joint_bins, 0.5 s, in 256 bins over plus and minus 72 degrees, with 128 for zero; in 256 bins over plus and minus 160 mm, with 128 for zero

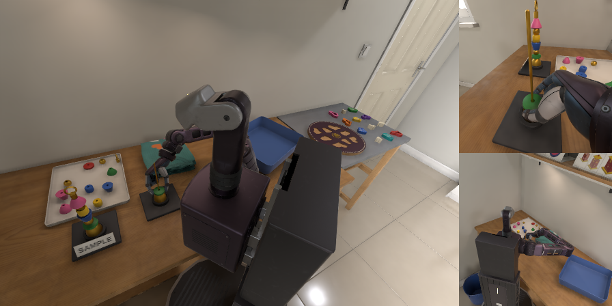R joints 60 66 -66 130 109 -50 16, 325 -66 66, -49 43 -76, 65 76 0, 22, tips 14 14 105, 13 61 105, 5 37 56, -8 35 50, -18 34 46. Torso joints 530. Base. Camera -62 280 656, 28 -72 -63, -90 -43 10

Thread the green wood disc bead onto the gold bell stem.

128 128 128 128 128 128 128 85 128 121 128 128 136 129 128 128 128 128 128 128 128 128 128 128 128 128 128
